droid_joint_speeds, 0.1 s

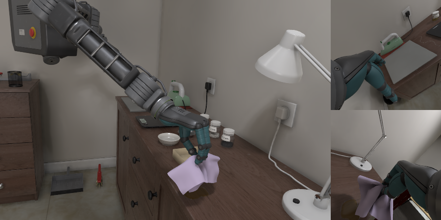R joints 84 145 -124 82 -10 -15 121, -102 -907 933, 4 -40 -92, 8 -91 40, 0, tips 14 33 123, 21 46 124, 3 44 124, -12 47 122. L joints 41 36 -43 128 47 -87 27, 454 71 1046, 0 -2 -100, -80 60 -1, 96, tips 15 12 123, 21 -106 124, 4 -106 125, -13 -107 122. Torso joints 388. Base. Camera -595 -1154 1189, 77 58 -26, 61 -79 7

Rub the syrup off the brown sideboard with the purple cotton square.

[0.04, 0.04, -0.01, -0.07, -0.11, 0.08, 0.06, 1.00, 0.000, 0.000, 0.000, 0.000, 0.000, 0.000, 0.000, 0.000, 0.000, 0.000, 0.000, 0.000, 0.00, 0.00, 0.00, 0.00, 0.01, -0.01, 0.00, 0.00, 0.000, 0.000, 0.000, 0.000, 0.000, 0.000, 0.000, 0.000, 0.000, 0.000, 0.000, 0.000, -0.003, 0.000, 0.000, 0.00]
